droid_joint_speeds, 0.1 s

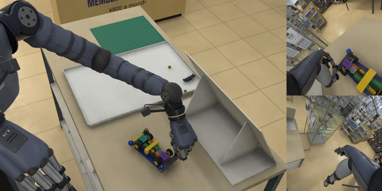R joints 112 52 -75 118 84 -97 65, 472 -189 468, 0 0 -100, 100 0 0, 96, tips 15 -12 123, 21 106 124, 4 106 125, -13 107 122, -28 104 102. L joints 32 35 -28 77 61 -62 -31, 604 265 45, 0 0 -100, -75 66 0, 2, tips 18 -34 106, 18 -59 107, 6 -44 66, -10 -42 59, -22 -41 53. Torso joints 735. Base. Camera 789 -417 1010, -30 65 -70, 91 42 0

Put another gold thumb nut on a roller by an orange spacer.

[0.00, 0.00, 0.00, 0.00, 0.00, 0.00, 0.00, 0.00, 0.000, 0.000, 0.000, 0.000, 0.000, 0.000, 0.000, 0.000, 0.000, 0.000, 0.000, 0.000, 0.000, 0.000, 0.000, 0.00, 0.00, 0.00, 0.00, 0.00, 0.00, 0.00, 0.93, 0.000, 0.000, 0.000, 0.000, 0.000, 0.000, 0.000, -0.002, 0.016, 0.000, 0.000, 0.000, 0.000, 0.000, 0.000, 0.000, 0.000, 0.000, 0.00]
